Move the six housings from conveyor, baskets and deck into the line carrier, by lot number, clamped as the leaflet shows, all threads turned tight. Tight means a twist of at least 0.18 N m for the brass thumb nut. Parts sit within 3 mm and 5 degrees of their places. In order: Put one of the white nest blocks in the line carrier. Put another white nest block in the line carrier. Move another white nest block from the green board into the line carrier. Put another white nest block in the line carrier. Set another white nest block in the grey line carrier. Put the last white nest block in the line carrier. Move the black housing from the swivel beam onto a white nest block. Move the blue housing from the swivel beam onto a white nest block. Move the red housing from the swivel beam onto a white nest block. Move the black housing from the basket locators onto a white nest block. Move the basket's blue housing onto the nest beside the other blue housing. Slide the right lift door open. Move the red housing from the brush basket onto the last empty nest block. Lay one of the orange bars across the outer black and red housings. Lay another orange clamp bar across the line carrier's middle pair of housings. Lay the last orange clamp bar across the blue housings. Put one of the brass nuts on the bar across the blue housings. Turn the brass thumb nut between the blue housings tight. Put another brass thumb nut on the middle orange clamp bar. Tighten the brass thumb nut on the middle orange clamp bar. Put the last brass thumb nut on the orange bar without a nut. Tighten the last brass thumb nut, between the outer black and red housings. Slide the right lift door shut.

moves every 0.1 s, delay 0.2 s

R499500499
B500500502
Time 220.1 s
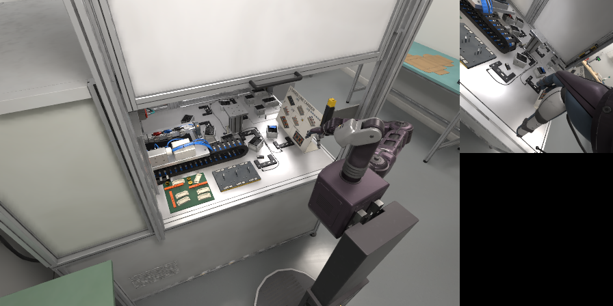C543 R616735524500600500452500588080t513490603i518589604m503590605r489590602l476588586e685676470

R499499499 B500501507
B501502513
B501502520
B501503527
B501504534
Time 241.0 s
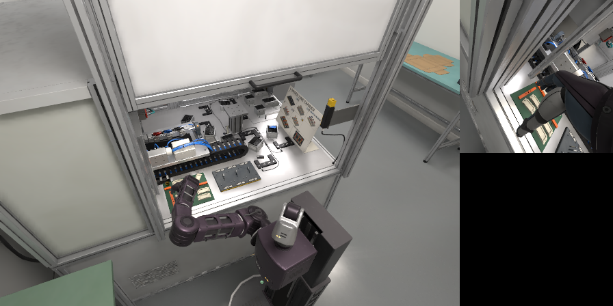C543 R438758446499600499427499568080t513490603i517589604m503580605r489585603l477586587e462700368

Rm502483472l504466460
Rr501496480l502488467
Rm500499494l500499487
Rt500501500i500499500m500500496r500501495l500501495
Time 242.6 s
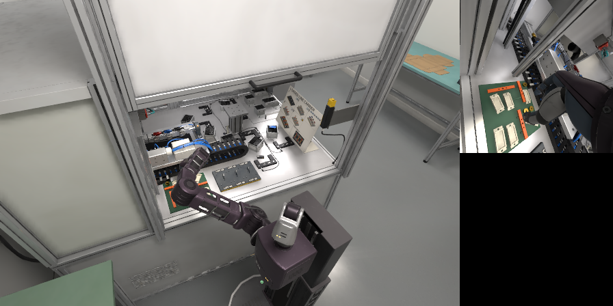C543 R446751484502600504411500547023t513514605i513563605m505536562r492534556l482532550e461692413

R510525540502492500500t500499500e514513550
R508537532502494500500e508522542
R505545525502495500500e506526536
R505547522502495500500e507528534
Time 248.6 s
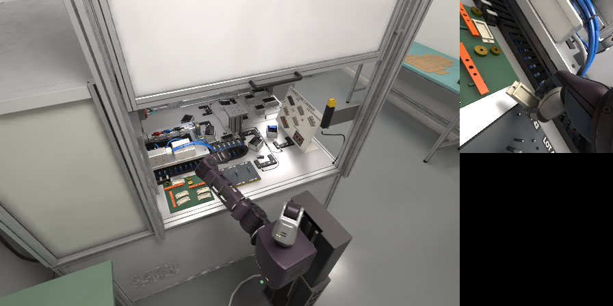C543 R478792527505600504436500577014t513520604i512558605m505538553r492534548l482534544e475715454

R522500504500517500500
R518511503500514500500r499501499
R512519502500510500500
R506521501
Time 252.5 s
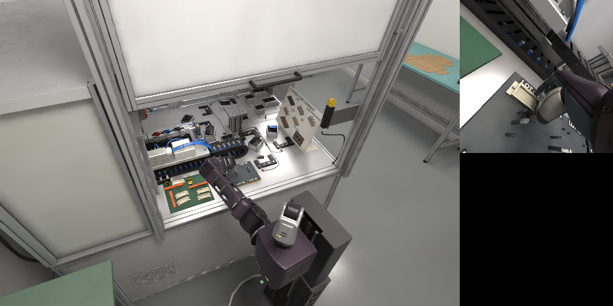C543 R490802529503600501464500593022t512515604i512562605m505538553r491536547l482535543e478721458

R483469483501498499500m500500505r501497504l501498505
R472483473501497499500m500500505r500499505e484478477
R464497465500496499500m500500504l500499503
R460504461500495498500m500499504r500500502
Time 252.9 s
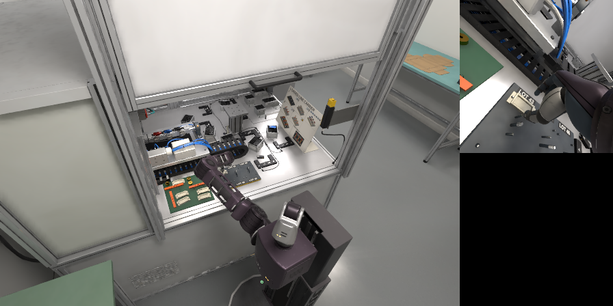C543 R486791525503600502462499593022t512515604i512563605m505537558r492534550l482533546e473715452

R460505460501495498500r500500502l500500501
R460506460501495498500l501500501
R461505461500495499500r500500502l501500501
R460505461500495499500l500500501
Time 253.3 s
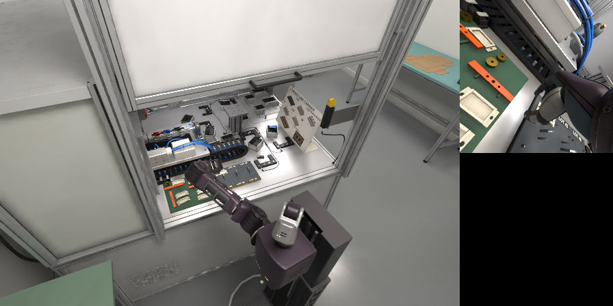C543 R470792510505600504456499590022t512515604i512563605m506536562r492534554l482533548e465708440

R461505462500496499500l500500501e487496470
R460506461500496498500l500500501e488497469
R461505462500495498500e489499469
R464505464501495499500e491500471
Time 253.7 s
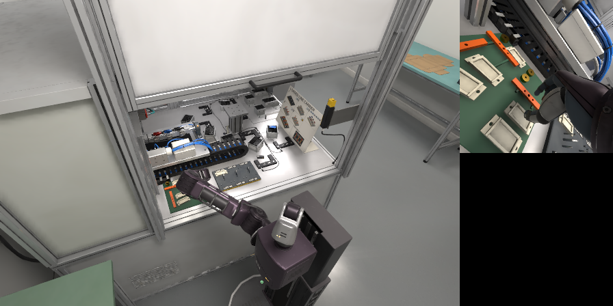C543 R451795493507600504450500587022t512515604i512563605m506536562r492534555l482533550e457707423

R468504468501496499500e494500477
R476503476e496500484
R484501484500498500500
R492500491
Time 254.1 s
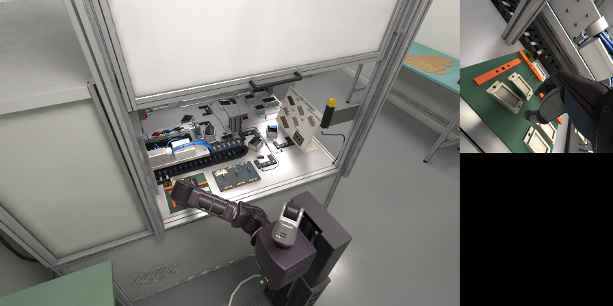C543 R439797482509599506446500584022t512515604i512563605m506536562r492534555l482533550e454707414

R497500496
R500500498
hold
hold
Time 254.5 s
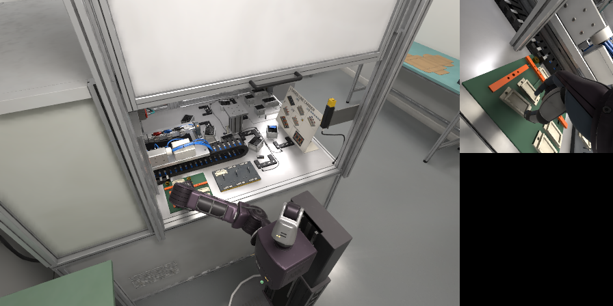C543 R435797478509599506445500583022t512515604i512563605m506536562r492534555l482533550e453707410

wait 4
R501499500
hold
hold
hold
R502508499
R503516499
R502519499500501500500
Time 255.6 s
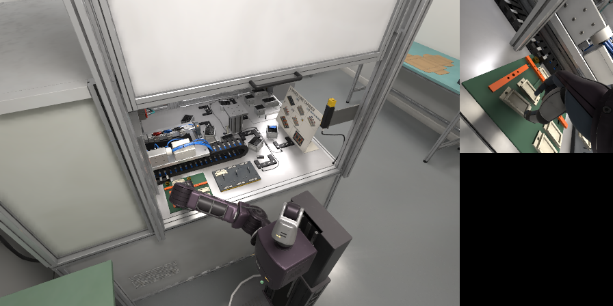C543 R436798479509599506445500583022t512515604i512563605m506536562r492534555l482533550e453707411

R502516499
R501511499
R501507499
hold
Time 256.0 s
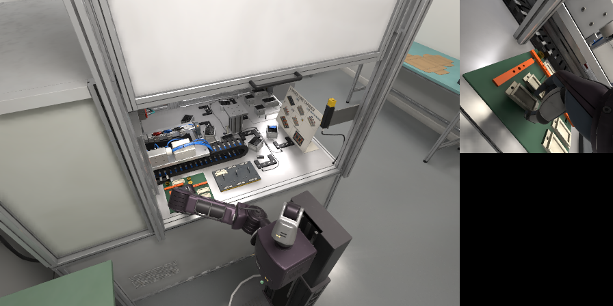C543 R436805478509599506445500584022t512515604i512563605m506536562r492534555l482533550e451715410

R501501499i500501500
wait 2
Rt500505500i500496500
hold
Ri500496500
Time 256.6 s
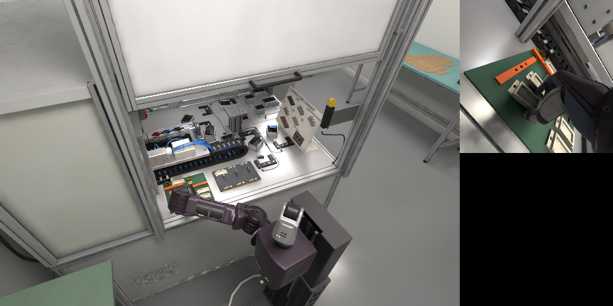C543 R436806478509599506445500584022t512515604i512563605m505536562r492534555l482533550e451716409

Rt500504500i500496500
Rt500499500i501500500
Rt501505499i501494499r500500499
Rt501511497i502489497m500500498r500500498l500500498
Rt501515496i501486496m500500497l501500498
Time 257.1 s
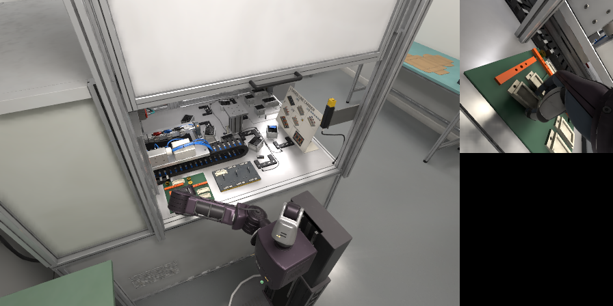C543 R436806478509599506445500584016t512519604i513560605m506536562r492534555l482533550e451716410

R501494499r500500497
R501484499i501487497m500500497l501501498
R505474503m500500497r500500498
R514468510500501500500r500500498l500500498
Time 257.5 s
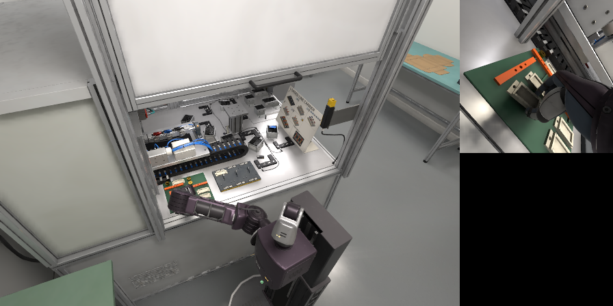C543 R436804478509599506445500584014t513521604i512558605m506536559r492534552l483533548e451714409

R525468519500502500500i502486497m500500497r500500498l500500498
R533470525499503501500e518471526
R536473528499503501500m500500497r500500498l500500498e520474529
R538474529500503500500e521477529
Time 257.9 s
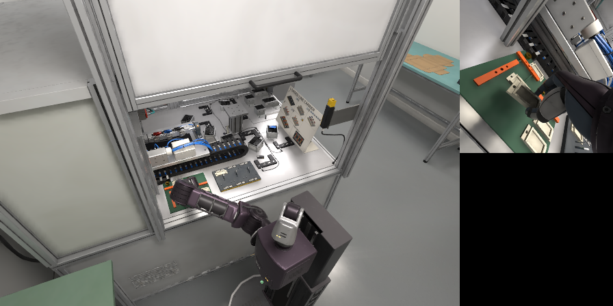C543 R443793484509599506447500585013t513521604i512558605m506536556r492533550l482533545e454705413

R538477529500503500500e519483528
R539483530500503501500m500501499r500501499l500501499e518490529
R541490532500503501500
R542496533500504501500
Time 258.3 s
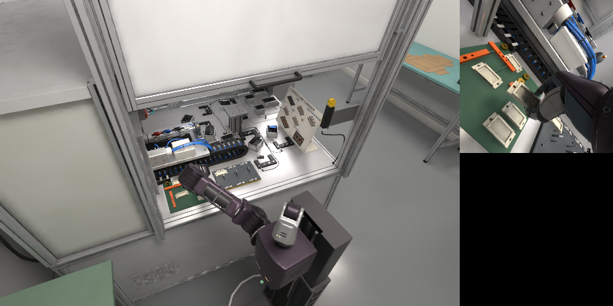C543 R458783495508600504450500587013t513521604i512558605m506536553r492533549l482533544e463695424

R542499532500504500500
R542499532500503500500r500501499l500501499
R543500533500503501500e518512534
R543501533500504501500
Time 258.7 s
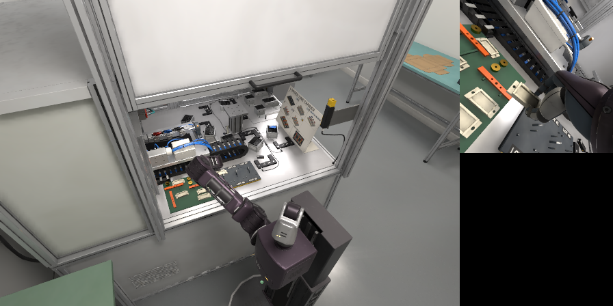C543 R477782510507600503455500589014t513521604i512558605m506537553r492534548l482534543e470697439

R542505533500504501500
R541508532500504501500r499501499
R541512531500503501500
R541513531500503501500
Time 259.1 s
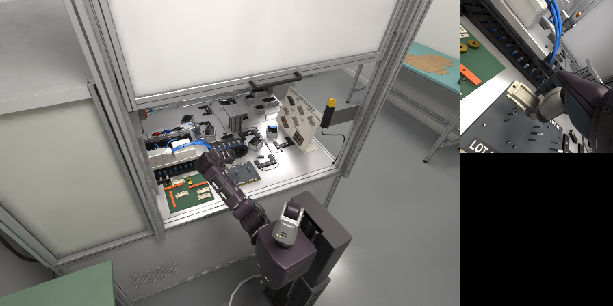C543 R494783524506600502460501591014t513521604i512558605m506537553r492535547l482535542e478705452

R536518528501503500500
R528525521501503500500
R517527512
R507524505
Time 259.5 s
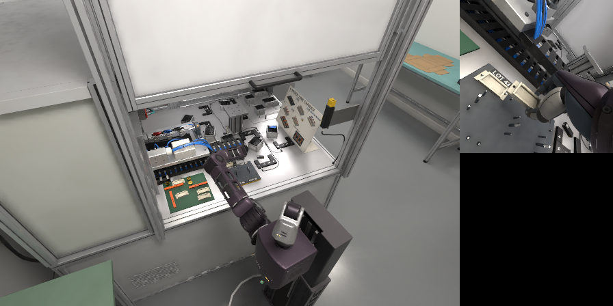C543 R508791535505600501463501593014t513521604i512558605m506537553r491536547l482535542e486719463

R501517500
R499510498
R499504498
hold
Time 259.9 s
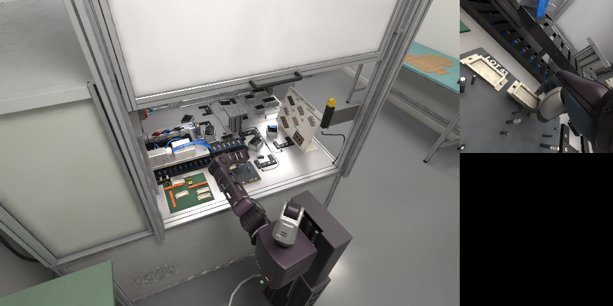C543 R510799537505600501464500593014t513521604i512558605m506537553r491536547l482535542e488725465

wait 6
R499499498
hold
hold
hold
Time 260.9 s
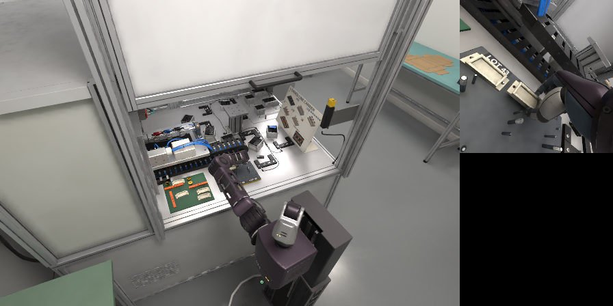C543 R510799537505600502464500593014t513521604i512558605m506537553r491536547l482535542e488725465

R500500498500499501500
R500502499501498503500
R500504499502498503500
R500505499
R499505498
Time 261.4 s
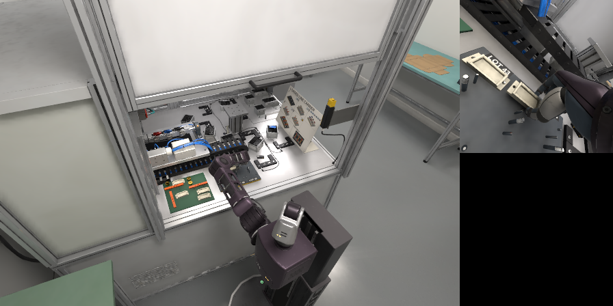C543 R510800537502600503462498592014t513521604i512558605m506537553r491536547l482535542e489726465

R499504498t500513497i503486496
R500504498
R500504499
R499503498
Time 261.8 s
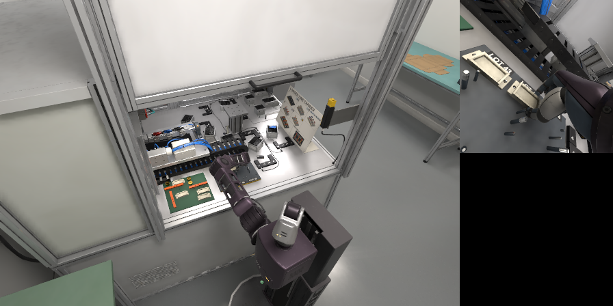C543 R510802537502600503462498592014t512521604i513558605m506537553r491536547l482535542e489727466

R499501498
hold
hold
Rt500506499i500493499
Rt499500500i500499500
